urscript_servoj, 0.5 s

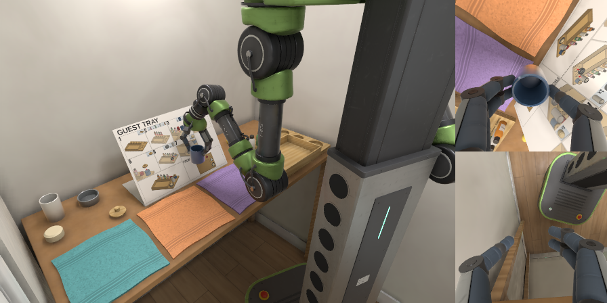R joints 9 -51 133 -38 -65 -108, 167 -297 -13, 0 0 -100, -34 94 0, 55, tips 0 -37 146, 12 36 147, -12 36 147. L joints 15 -8 140 -20 -96 -158, 384 342 159, -1 1 -100, 69 72 0, 48, tips 0 33 145, 12 -32 146, -12 -32 147. Torso joints 638. Base. Camera -519 574 677, 81 -32 -50, -38 -93 -2
servoj([0.1541, -0.8981, 2.3269, -0.6663, -1.1419, -1.8793]) # right
rq_move(143) # right
set_thumb([0.000, -0.037, 0.146]) # right
set_index([0.012, 0.036, 0.147]) # right
set_middle([-0.012, 0.036, 0.147]) # right
servoj([0.2603, -0.1437, 2.4412, -0.3476, -1.6697, -2.7500]) # left
rq_move(158) # left
set_thumb([0.000, 0.033, 0.145]) # left
set_index([0.012, -0.032, 0.146]) # left
set_middle([-0.012, -0.032, 0.147]) # left
set_torso([0.638])
set_base([0.000, 0.000, 0.0000])

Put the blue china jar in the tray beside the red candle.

servoj([0.1556, -0.8982, 2.3268, -0.6655, -1.1407, -1.8805]) # right
set_index([0.012, 0.036, 0.146]) # right
set_middle([-0.012, 0.036, 0.146]) # right
servoj([-0.1437, -0.0953, 2.3993, -0.4490, -1.7331, -2.6162]) # left
rq_move(188) # left
set_thumb([0.000, 0.018, 0.141]) # left
set_index([0.012, -0.020, 0.144]) # left
set_middle([-0.012, -0.019, 0.144]) # left
